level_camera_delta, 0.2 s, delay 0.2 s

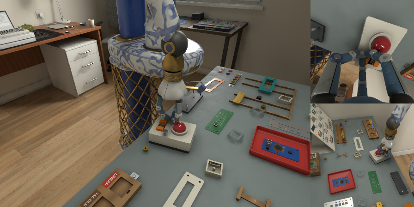R 49 411 530, 0 100 0, -59 0 -81, 12, tips 0 -15 146, 12 8 147, -10 7 146. Base. Camera 480, -1 56 83, 100 2 0

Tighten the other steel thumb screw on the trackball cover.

R501501501500613501488t500513494i485489490m515490491 B500500500
